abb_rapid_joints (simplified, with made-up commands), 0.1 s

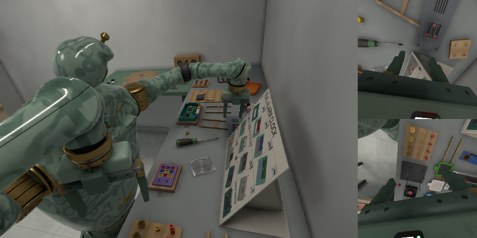R joints 147 49 -91 127 -90 120 -86, 346 -182 1081, -1 0 -100, 82 57 -1, 110. L joints 103 76 -79 101 142 -132 1, 460 445 924, -11 1 -99, 95 29 -10, 57. Torso joints 205. Base. Camera 598 -350 1404, -39 76 -51, 91 39 -12
T_ROB_R: MoveAbsJ [146.7,48.9,-91.2,126.7,-89.7,120.4,-85.7], v10, fine, tool0;
T_ROB_R: g_MoveTo 110.0;
T_ROB_L: MoveAbsJ [103.0,76.3,-79.2,101.4,142.4,-132.4,1.0], v10, fine, tool0;
T_ROB_L: g_MoveTo 57.0;
Set_torso [204.9];
Set_base [0.0,0.0,0.0];

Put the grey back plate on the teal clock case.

T_ROB_L: MoveAbsJ [100.2,78.2,-77.5,94.4,138.8,-131.7,-8.9], v300, fine, tool0;
